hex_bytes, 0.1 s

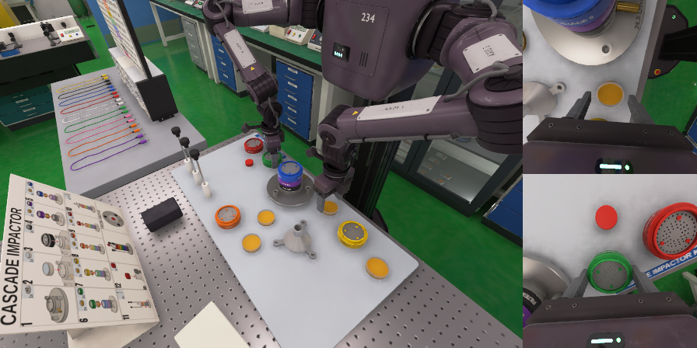R -4 623 722, 0 100 0, -15 0 99, 76. L 164 605 484, 0 100 0, 82 0 57, 68. Base. Camera 652, -5 70 71, 100 7 0

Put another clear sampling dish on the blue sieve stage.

80080080080080080065D802800835800800800625800800800
